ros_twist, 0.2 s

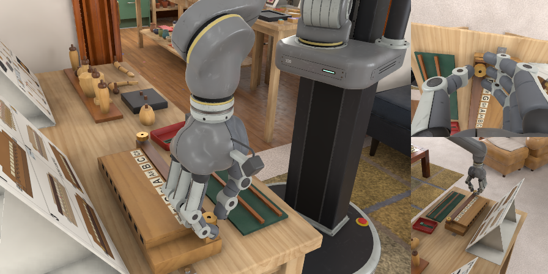R 743 202 80, 0 0 -100, 97 -22 0, 21, tips 0 -22 176, 30 15 176, 0 23 178, -30 15 176. Camera 1088 528 476, -63 -62 -48, -71 71 1

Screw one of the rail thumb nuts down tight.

twist: {linear: {x: 0.002, y: -0.001, z: 0.000}, angular: {x: 0.01, y: 0.00, z: -2.07}}
gripper: {position: 0.006}
thumb: {thumb_x: 0.000, thumb_y: 0.006, thumb_z: -0.002}
index: {index_x: 0.000, index_y: 0.000, index_z: 0.000}
middle: {middle_x: 0.000, middle_y: 0.000, middle_z: 0.000}
ring: {ring_x: 0.000, ring_y: 0.000, ring_z: 0.000}
